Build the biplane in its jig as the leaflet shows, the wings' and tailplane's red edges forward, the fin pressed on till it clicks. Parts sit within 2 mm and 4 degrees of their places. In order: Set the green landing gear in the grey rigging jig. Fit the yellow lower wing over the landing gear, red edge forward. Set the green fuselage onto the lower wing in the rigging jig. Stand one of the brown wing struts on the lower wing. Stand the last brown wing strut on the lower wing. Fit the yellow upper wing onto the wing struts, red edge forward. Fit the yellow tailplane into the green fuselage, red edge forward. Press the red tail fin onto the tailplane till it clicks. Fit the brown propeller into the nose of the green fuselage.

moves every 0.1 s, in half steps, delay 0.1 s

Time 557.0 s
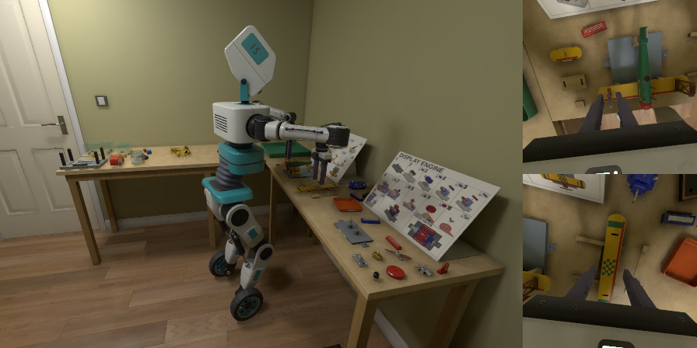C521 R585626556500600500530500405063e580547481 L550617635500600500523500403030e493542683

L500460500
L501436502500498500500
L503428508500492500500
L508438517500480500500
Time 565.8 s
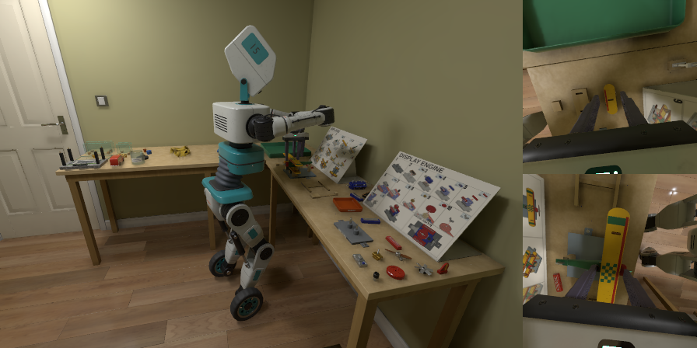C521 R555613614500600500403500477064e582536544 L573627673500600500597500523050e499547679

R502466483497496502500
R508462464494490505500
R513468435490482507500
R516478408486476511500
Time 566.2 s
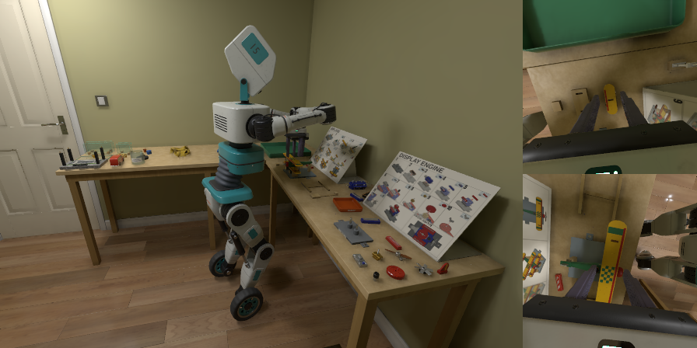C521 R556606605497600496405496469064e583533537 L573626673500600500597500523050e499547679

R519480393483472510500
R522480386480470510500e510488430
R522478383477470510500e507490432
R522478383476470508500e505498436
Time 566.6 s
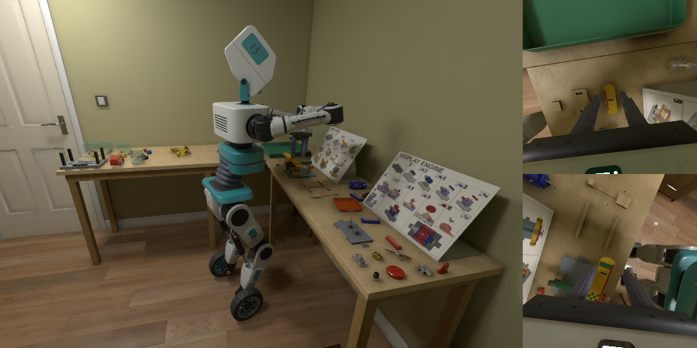C521 R561601581492598481415483451064e586531521 L572627673500600500597500523050e499548679

R525478384478472507500e501496434
R525478386476472505500e492470436
R521482399480476503500e483450448
R517484417481480502500e483454458
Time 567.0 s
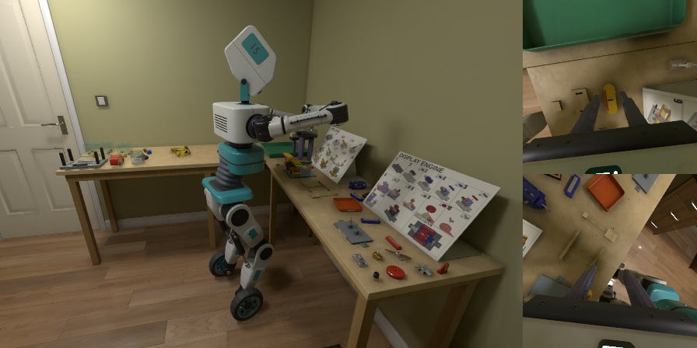C521 R566597557494594465427472438064e585526507 L573627673500600500597500523050e499548679

R514488442486486501500e486466475
R509492466491492502500e491480484
R506496485e495492494
R502500496
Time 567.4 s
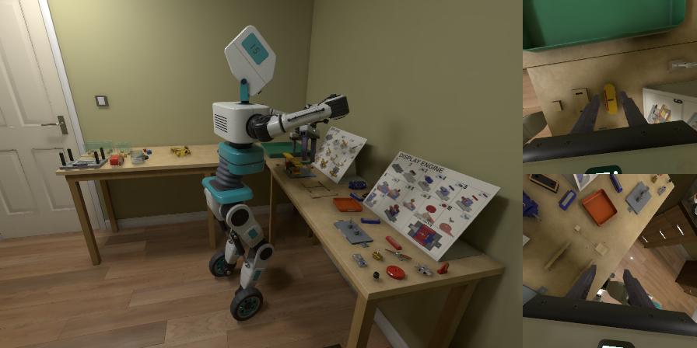C521 R568595548496591459432467434064e582521502 L572627673500600500597500523050e499548679

R500500500499500498500
hold
hold
L500508500
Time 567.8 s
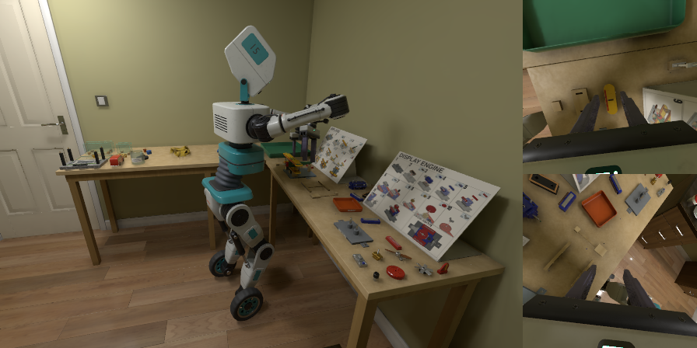C521 R568595548496591458432467435064e582521503 L573626673500600500597500523050e499548679

L500518500
L500530500
L500538500
L500532500
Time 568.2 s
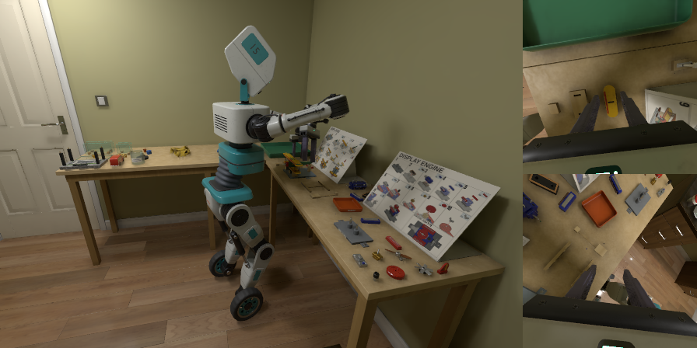C521 R568595548496591458432467435064e582521503 L573632673500600500597500523050e499551679

L498522501
L501510502
hold
hold
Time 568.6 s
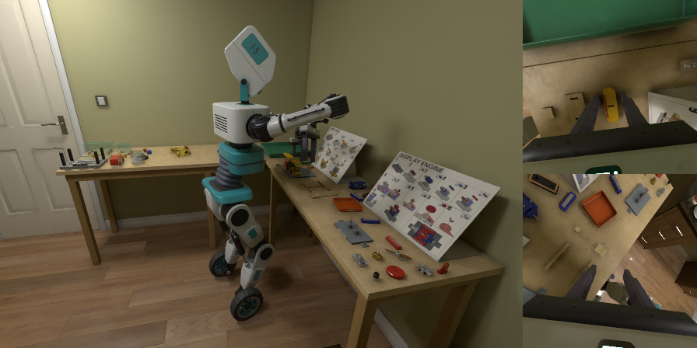C521 R568595548496591458432467435064e582521503 L573635673500600500597500523050e499552679

L499500498500500500471
hold
hold
hold
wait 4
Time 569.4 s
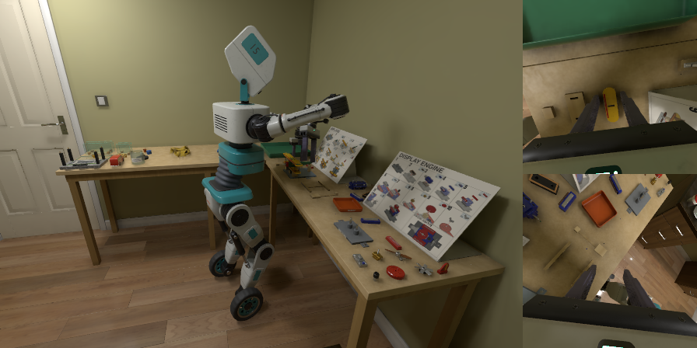C521 R568595548496591458432467435064e582521503 L572635673500600500597500523049e499552679

hold
hold
hold
hold
L500488500
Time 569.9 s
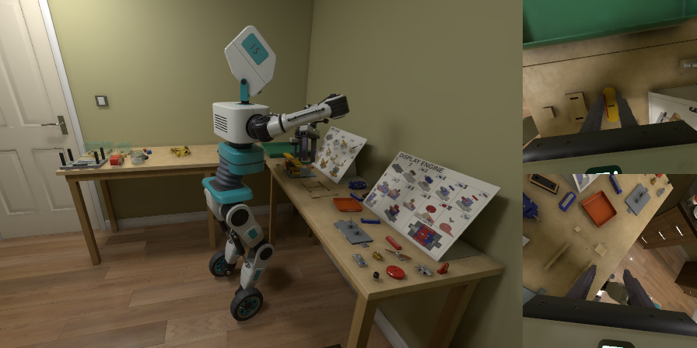C521 R568595548496591458432467435064e582521503 L572635673500600500597500523029e499552679

L502476499
L504454492
L504438479
L509432456
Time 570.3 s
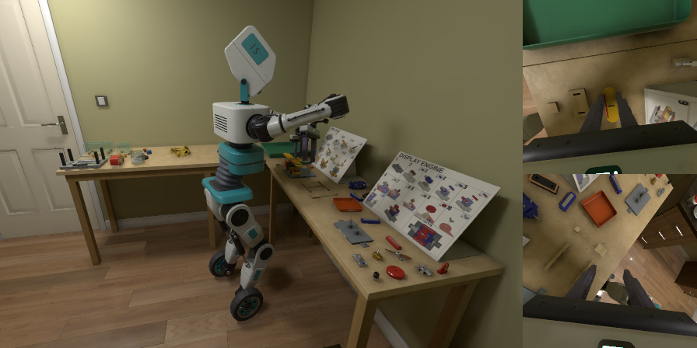C521 R568595548496591458432467435064e582521503 L573626671500600500597500523029e499548679

L517436430e520464480
L523448410e533468468
L524460402e534474462
L523464398
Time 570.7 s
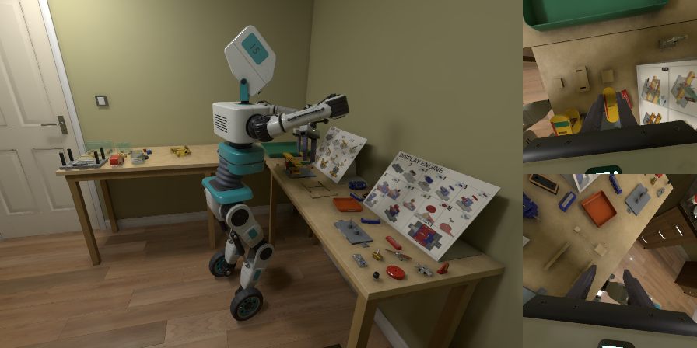C521 R568595548496591458432467435064e582521503 L577614653500600501597500523029e505541673

L524464399
L523468405
L519478416
L516500438
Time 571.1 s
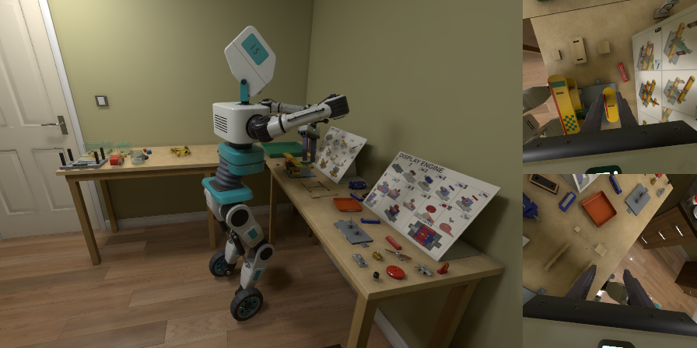C521 R568595548496591458432467435064e582521503 L582608632500600501597500523029e514537662

L512520459
L506528478
L503524490
L500514497
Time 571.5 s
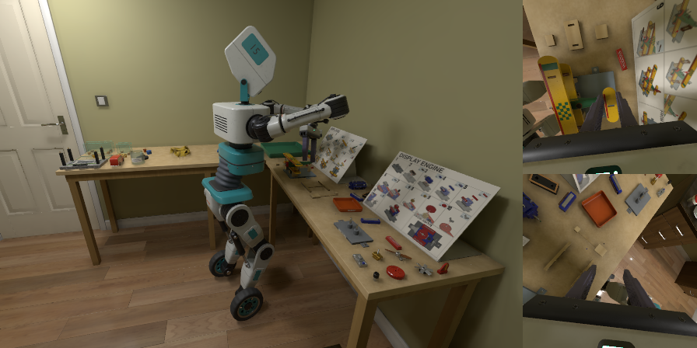C521 R568595548496591458432467435064e582521503 L584612626500600501597500523029e516540658

hold
hold
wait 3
L500504503
L500508503
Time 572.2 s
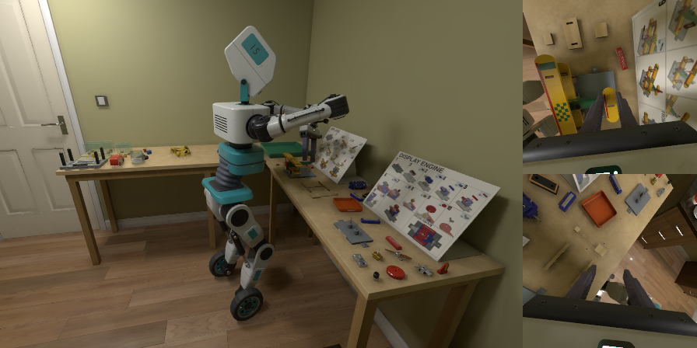C521 R568595548496591458432467435064e582521503 L584613626500600500597500523029e516540658

L500508500
L500508500
L500510500
L500512500
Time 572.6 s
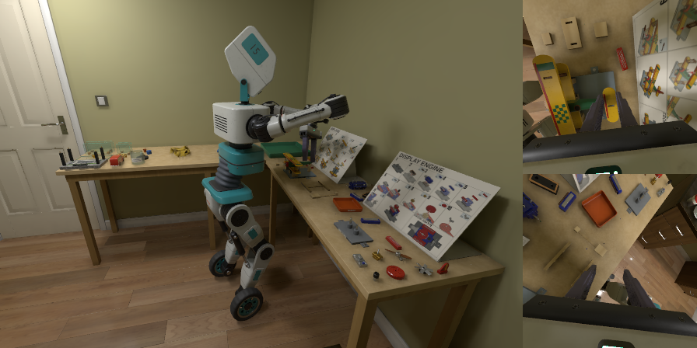C521 R568595548496591458432467435064e582521503 L584615626500600500597500523029e516541658

L500512500
L499510498
L499508498
L500506500
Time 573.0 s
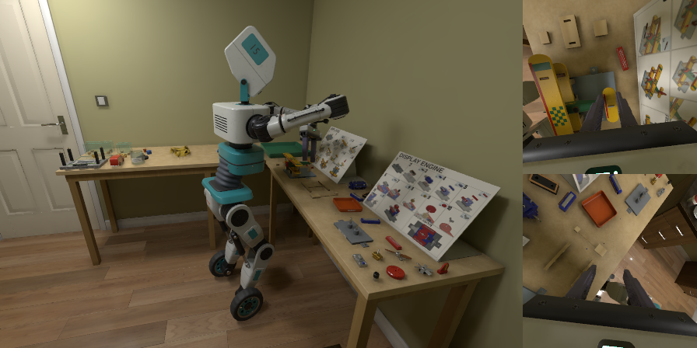C521 R568595548496591458432467435064e582521503 L584617626500600500597500523029e517543658

hold
L500502500
hold
hold
L500500500500500500521
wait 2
